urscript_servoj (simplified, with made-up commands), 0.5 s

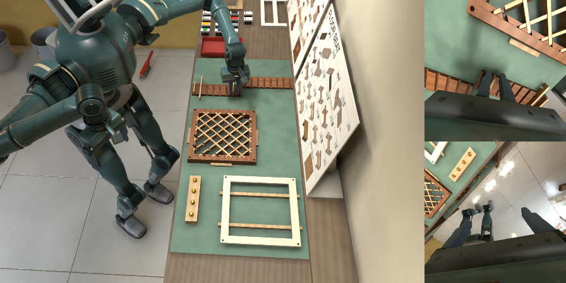R joints 128 66 -98 113 -64 108 -130, 360 -298 1188, 0 0 -100, 0 -100 0, 110. L joints 73 72 -86 112 -99 81 -8, 396 336 914, -1 0 -100, -76 -65 1, 18. Torso joints 430. Base. Camera 972 -673 2057, -35 51 -79, 84 55 -2
right: servoj([2.2398, 1.1469, -1.7133, 1.9710, -1.1242, 1.8887, -2.2628])
right: rq_move(0)
left: servoj([1.2782, 1.2488, -1.5034, 1.9600, -1.7307, 1.4184, -0.1379])
left: rq_move(213)
set_torso([0.430])
set_base([0.000, 0.000, 0.0000])

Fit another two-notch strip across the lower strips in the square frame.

right: servoj([2.2394, 1.1462, -1.7136, 1.9703, -1.1251, 1.8886, -2.2633])
left: servoj([1.2501, 1.3944, -1.5085, 2.0113, -1.7259, 1.3831, -0.4172])
set_base([0.000, 0.000, 0.0003])
